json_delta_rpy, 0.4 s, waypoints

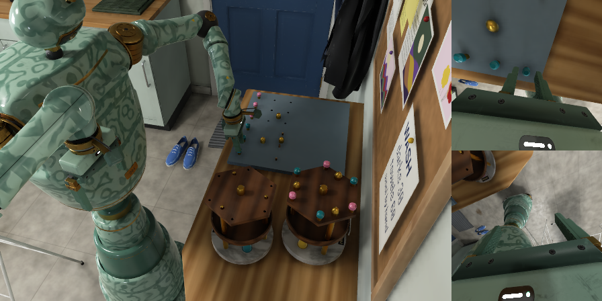R 273 -200 418, 0 0 -100, 0 -100 0, 110. L 354 342 67, 14 2 -99, 14 -99 0, 34. Base. Camera 744 -541 1016, -32 63 -71, 91 41 -5

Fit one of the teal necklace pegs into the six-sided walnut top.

{"right": {"position": {"x": -0.1, "y": -0.2, "z": 0.7}, "rotation": {"roll": 0.0, "pitch": -0.1, "yaw": 0.0}}, "left": {"position": {"x": -0.8, "y": -0.7, "z": -24.8}, "rotation": {"roll": 0.0, "pitch": 0.0, "yaw": 0.5}}, "base": {"forward": 0.0, "left": -0.2, "turn_left": 0.0}}
